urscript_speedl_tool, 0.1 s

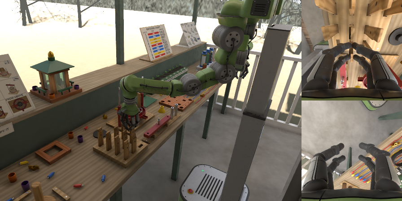R 769 583 1699, 0 100 0, -98 0 -18, 35, tips 18 -26 147, 18 26 147, -18 26 147, -18 -26 147. L -84 647 976, 0 100 0, -84 0 55, 0, tips 18 7 147, 18 -8 147, -18 -10 148, -18 11 147. Base. Camera 785, 2 44 90, 100 -5 0

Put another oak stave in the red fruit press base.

speedl(in_tool([0.000, 0.000, 0.000, 0.00, 0.00, 0.00]), a=5) # right
rq_move(183) # right
set_thumb([0.000, 0.000, 0.000]) # right
set_index([0.000, 0.000, 0.000]) # right
set_middle([0.000, 0.000, 0.000]) # right
set_ring([0.000, 0.000, 0.000]) # right
speedl(in_tool([0.002, 0.000, -0.024, 0.00, 0.00, 0.00]), a=5) # left
rq_move(254) # left
set_thumb([0.000, -0.012, -0.018]) # left
set_index([0.000, 0.025, -0.023]) # left
set_middle([0.000, 0.051, -0.019]) # left
set_ring([0.000, -0.048, -0.015]) # left
set_base([0.000, 0.000, 0.00])
